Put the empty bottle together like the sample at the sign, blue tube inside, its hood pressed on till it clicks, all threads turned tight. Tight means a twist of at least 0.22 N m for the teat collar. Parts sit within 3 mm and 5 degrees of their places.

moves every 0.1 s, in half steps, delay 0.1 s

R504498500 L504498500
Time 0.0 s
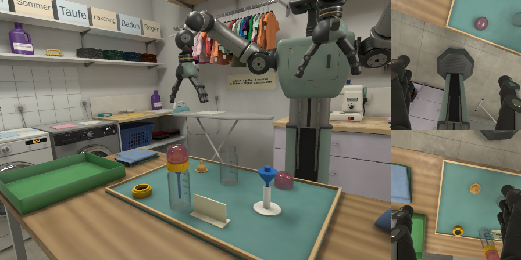C511 R489520491500600501591500459126t500425645i523574647m500574647r477574647e512427560 L599500432501600500409500541126t500576645i523426647m500426647r477426647e673418444

B502496503
B509486511
R500498502 B517472520
L492502499 B524461528
B529454533
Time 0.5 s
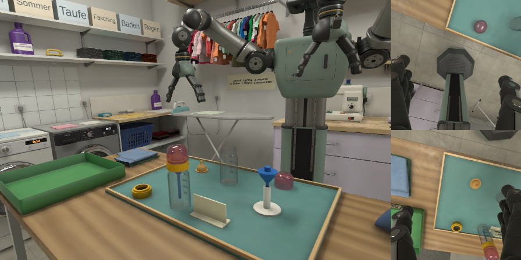C511 R484519484500600501593501463126t500425645i523574647m500574647r477574647e505427555 L597499429500600500407500537126t500576645i523426647m500426647r477426647e670418445

B530453534
B527457531
B521467525
B514479517
B505492507
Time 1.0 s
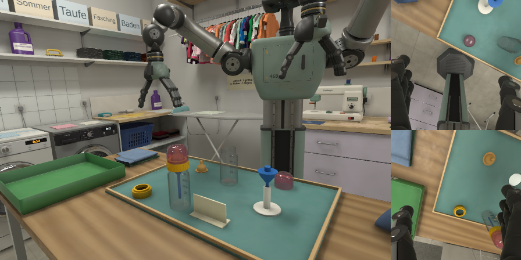C511 R463521462501600501596500473126t500425645i523574647m500574647r477574647e478426535 L581500419501600500404501526126t500576645i523426647m500426647r477426647e655418444

hold
R505496505
hold
hold
hold
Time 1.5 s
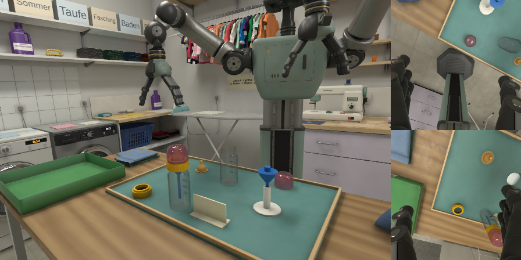C511 R465519461500600501597500474126t500425645i523574647m500574647r477574647e476426533 L583500420500600500403500526126t500576645i523426647m500426647r477426647e654418444

hold
hold
hold
hold
hold
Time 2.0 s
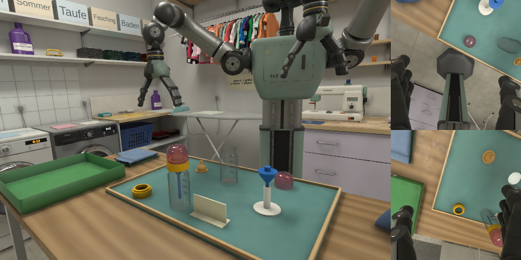C511 R464520461500600501597500474126t500425645i523574647m500574647r477574647e476426533 L582500419501600500403501526126t500576645i523426647m500426647r477426647e653418444

R498500502
R498498504498502500500
R495494507498504500500
R493492511496504500500
R490492513494506499500
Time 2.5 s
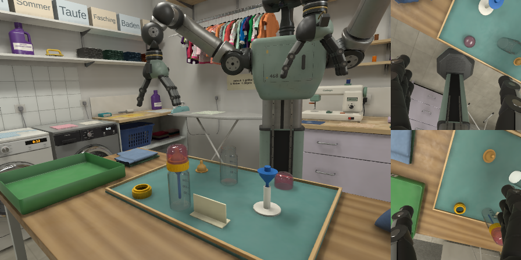C511 R462519462501600500596499472126t500425645i523574647m500574647r477574647e476427534 L582500419501600500403501526126t500576645i523426647m500426647r477426647e653418444

R486492514492508497500
R482494516492508497500
R482496518492510497500e492512529
R481496520490510497500e494514533
R483496520489510495500
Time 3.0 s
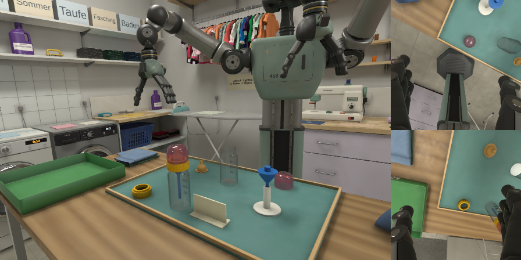C511 R457518465503600493593494465126t500425645i523574647m500574647r477574647e473431542 L582500419501600500403501526126t500576645i523426647m500426647r477426647e653418444

R485500520489512493500
R486502518489512493500
R488508517487510492500
R491512511487510492500
R497514508487508490500
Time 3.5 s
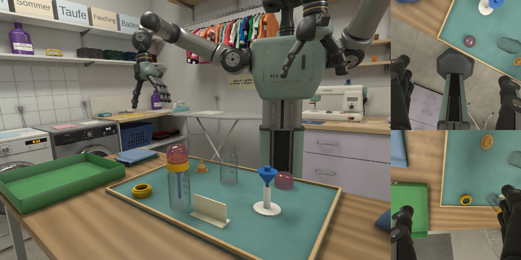C511 R453520469509598480589483457126t500425645i523574647m500574647r477574647e470439554 L582500419501600500403501526126t500576645i523426647m500426647r477426647e653418444

R504516502487506488500e483554526
R509518495485506488500e481562522
R514520488486504486500e482562514
R521520478486502486500e481566504
R526518471487500488500e482564500
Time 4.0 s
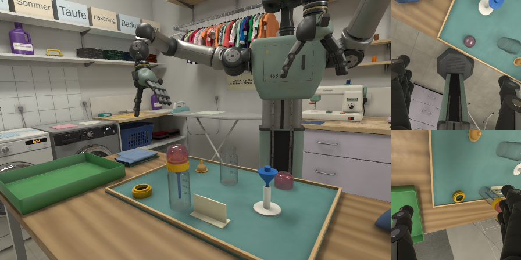C511 R455525467519593467584467456126t500425645i523574647m500574647r477574647e466454562 L582500419501600500403501526126t500576645i523426647m500426647r477426647e653418444

R533516464487496488500e481566490
R539514459487494488500e482566480
R544508451487492490500e483562472
R549504448487490492500e486552466
R554498442487488492500e487546458
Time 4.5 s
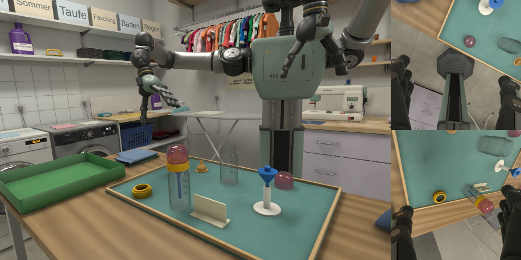C511 R464529455530585458581454465126t500425645i523574647m500574647r477574647e461471559 L582500419501600500403501526126t500576645i523426647m500426647r477426647e653418444

R558492441489486495500e488544452
R560486441490486497500e490538446
R562480441490484499500e491526442
R562474441490484501500e493514441
R561472445490484503500e495508441
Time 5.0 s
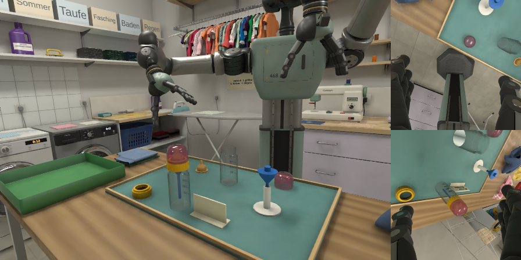C511 R480526438540580454583448481126t500425645i523574647m500574647r477574647e458481546 L582500419501600500403501526126t500576645i523426647m500426647r477426647e653418444

R559470449491484505500e497500439
R558466453493484505500e500496436
R554464458493486507500e503492442
R553464462493486509500e505484446
R551464466493486509500e506478450
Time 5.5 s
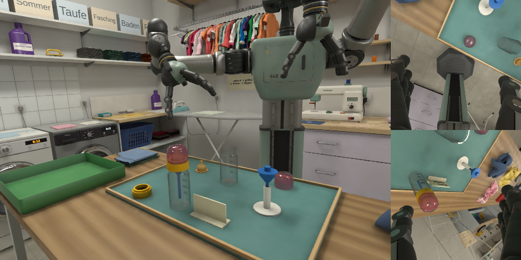C511 R495518425542579455587452497126t500425645i523574647m500574647r477574647e458480530 L582500419501600500403501526126t500576645i523426647m500426647r477426647e653419444

R546464469493488511500e506478454
R539466475495488511500e507476457
R537468478495490511500e509472463
R530472482495492509500e508478469
R528474485495492509500e510480469
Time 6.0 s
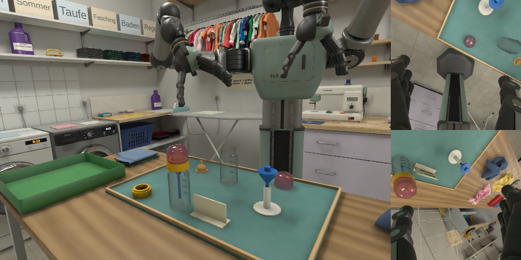C511 R505509417539580455592461510126t500425645i523574647m500574647r477574647e460474519 L582500419501600500403501526126t500576645i523426647m500426647r477426647e653418444

R524478489497494508500e507478479
R519480490497496508500e509478479
R515484494497496506500e508482483
R512488498498498504500
R508492499500498502500
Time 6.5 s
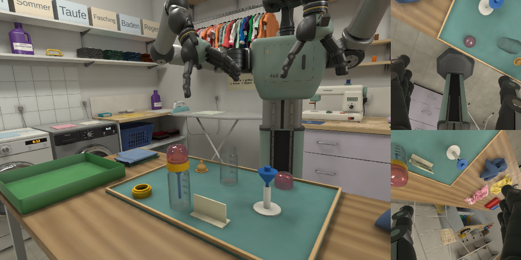C511 R510505414536581455593467515126t500425645i523574647m500574647r477574647e462468513 L582500419501600500403501526126t500576645i523426647m500426647r477426647e653418444

R506496501500498502500
hold
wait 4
R506496503
hold
hold
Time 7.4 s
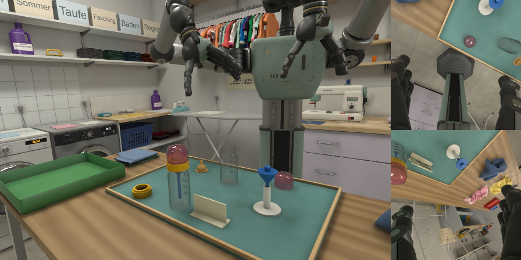C511 R510504413536582455593468516126t500425645i523574647m500574647r477574647e462467513 L582500419501600500403501526126t500576645i523426647m500426647r477426647e653418444

hold
R517508496502498502500t500503500i500497500m500497500r500497500e506492487 L482506512497472506500t500496500i500504500m500504500r500504500e498498502
R530518490505494505500t500507500i500493500m500493500r500493500e511484473 L463512524494446513500t500493500i500507500m500507500r500507500e499506494
R536528482507490509500t500510500i500490500m500490500r500490500e520478456 L458514527496434518500t500490500i500510500m500510500r500510500e502520482
R537534474509486511500t500511500i500490500m500490500r500490500e527474443 L463512524498430520500t500490500i500510500m500510500r500510500
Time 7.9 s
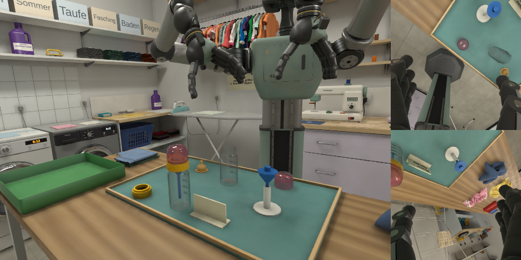C511 R514507412535584458594470518121t500429645i523568647m500568647r477568647e463465510 L576502422495600497400495500122t500571645i523432647m500432647r477432647e653419444

R540536471513484512500t500509499i500490499m500490499r500490499e534470434 L467512522500428520500t500491500i500510500m500510500r500510500
R542538471514482514500t500507500i500490500m500490500r500490500e543460431 L467510522499428522500t500492500i500504500m500504500r500504500
R540536473512480516500t500506500i500489500m500489500r500489500e549460431 L471510521501432522500t500494500i500504500m500504500r500504500
R537534474512480516500t500506500i500489500m500489500r500489500e555462430 L473508521505430525500t500501500i500501500m500501500r500501500
R537532476512480518500t500507500i500489500m500489500r500489500e559472429 L473508519507430527500t500492502i500508501m500508501r500508501
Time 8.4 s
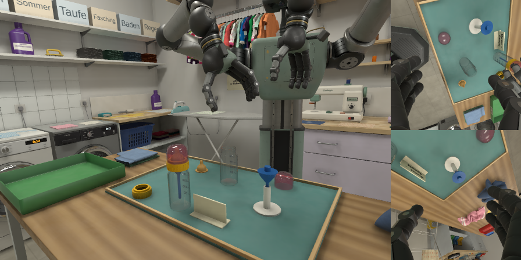C511 R524517404530592474593479531093t500441646i523552647m500552647r477552647e473456494 L566505427480597489423478440100t500559646i523442647m500442647r477442647e655425438

R537532474512480518500t500508499i500490500m500490500r500490500e565474431 L473508519509432527500t500502499i500502500m500502500r500502500
R537534474510480517500t500508499i500495500m500495500r500495500e571472434 L476510517513434528500t500498499
R535534474510480517500t500509500i500497500m500497500r500497500e575480435 L476510517514432530500t500495500i500502500m500502500r500502500
R535536476510480517500t500506500i500500499m500500499r500500499e581486435 L478510517514432530500t500482500i500509500m500509500r500509500
R537542478510480519500t500506500i500495499m500495499r500495499e586486440 L478510517516434530500t500500499i500499500m500499500r500499500
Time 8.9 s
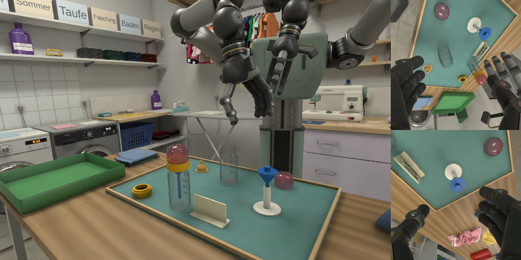C511 R533527397518598489588489546073t500451645i523542647m500542647r477542647e490449476 L558508432465592480482473405092t500556646i523446647m500446647r477446647e655431433

R535544478508480519500t500499500i500499500m500499500r500499500e586496444 L478512515518438532500t500504499
R533546480508482517500t500502500e583510446 L480514518520440535500
R528550483506484515500t500502500i500500501m500500501r500500501 L480514518522440535500
R522548487504486513500t500514499i500494500m500494500r500494500 L478514515524440535500
R513544494503490510500t500501500i500501500m500501500r500501500 L480516516526442535500
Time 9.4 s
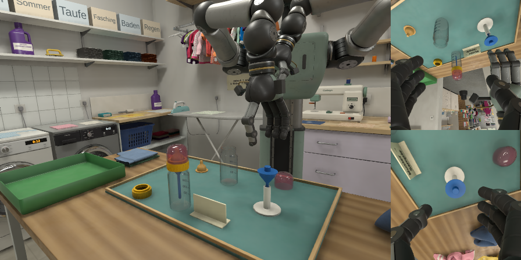C511 R541540391504600499580498561068t500455645i523540647m500540647r477540647e511449462 L552512435452583472543495410094t500556645i523445647m500445647r477445647e653438429

R506536499501494506500t500502500i500501500m500501500r500501500 L480518518528442538500
R504520500t500497500i500503500m500503500r500503500 L482518516530444538500
L482520514531446540500e487534488
L484522514533448542500
L484522514533448542500
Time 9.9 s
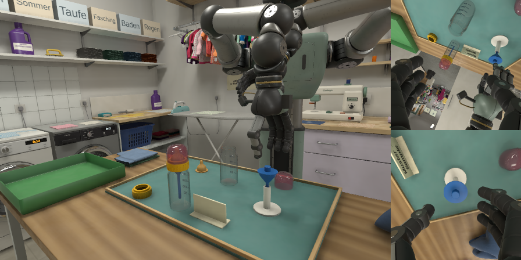C511 R542547390500600500577500564065t500458645i523540647m500540647r477540647e517453458 L546517438441573465577537448095t500557645i523444647m500445647r477445647e649446426

L486524512535452541500
L486526512537454543500
L488526513537454543500
L490528513539456545500e486568486
L491528511541458545500e498578486
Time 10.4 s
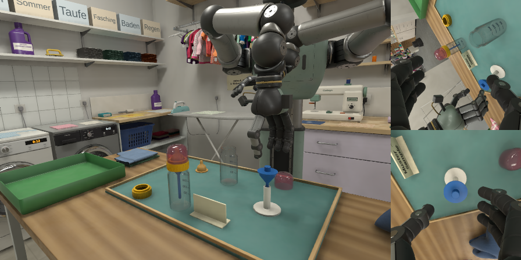C511 R542547390500600500577500563065t500458645i523541647m500541647r477541647e517453459 L542524441432560459566575501095t500557645i523444647m500444647r477444647e643458423

L493530509541460545500
L495530509542462548500
L495530511542466548500e543630491
L499526510536474539500e559620497
L501522506528478532500e551558498
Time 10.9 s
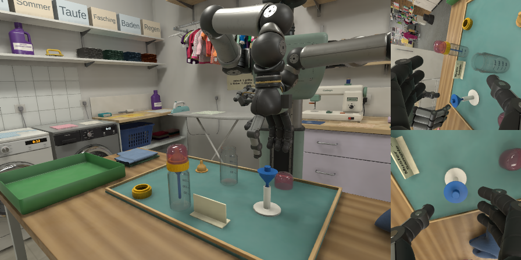C511 R542547390500600500577500563065t500458645i523541647m500541647r477541647e517453459 L539532443424547454521584550095t500557645i523444647m500444647r477444647e645483420

L499516508525482529500
L499516510525484527500
L497516508527486527500
L497516508527488529500
L497516506525488527500
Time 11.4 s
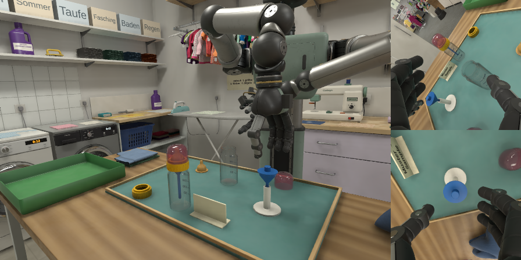C511 R542547390500600500577500563065t500458645i523541647m500541647r477541647e517453459 L539538444421538452491570571095t500557645i523444647m500444647r477444647e649482419

L500516504521488523500
L501516504518492518500
L502512502514494516500
L499510506514494514500e451500522
L499510508514494514500e493574491
